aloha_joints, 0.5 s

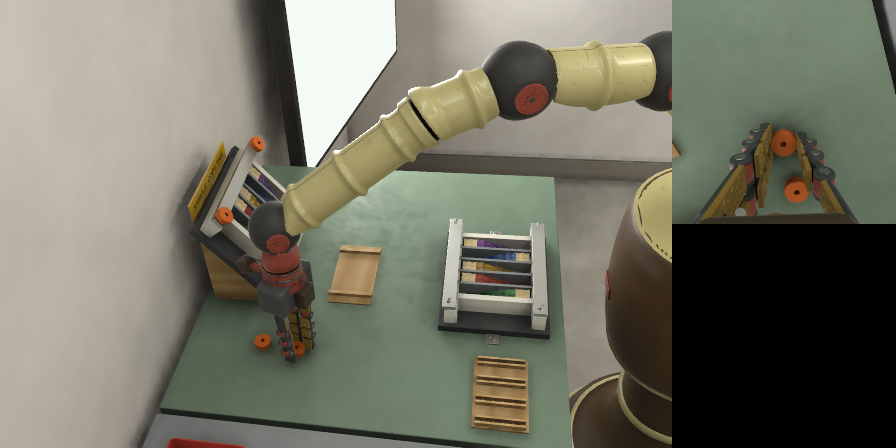R joints -21 53 20 49 0 58 -139, 763 284 24, 0 0 -100, 33 94 0, 27. Torso joints 186. Base. Camera 451 1081 1022, 20 -73 -65, -98 -19 -8
[-0.369, 0.924, 0.341, 0.861, 0.002, 1.004, -2.433, 0.21, 0.186, 0.000, 0.000, 0.000]

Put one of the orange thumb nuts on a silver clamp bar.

[-0.369, 0.923, 0.339, 0.860, 0.001, 1.008, -2.432, 0.14, 0.186, 0.000, 0.000, 0.000]
